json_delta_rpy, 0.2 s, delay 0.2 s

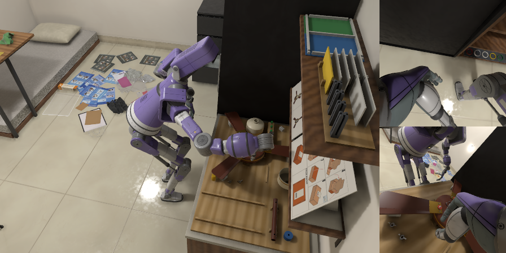R 474 -447 960, 5 -7 -100, -23 97 -8, 10, tips 15 29 124, 15 64 125, 6 44 75, -10 40 67. L 122 312 519, -59 -53 -61, -65 -12 75, 96, tips 15 12 123, 21 -106 124, 4 -106 125, -13 -107 122. Base. Camera 157 -1440 2181, 0 71 -71, 100 -1 -1

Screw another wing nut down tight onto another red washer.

{"right": {"position": {"x": -13.2, "y": -14.4, "z": -34.7}, "rotation": {"roll": 1.6, "pitch": 1.0, "yaw": -0.4}}}
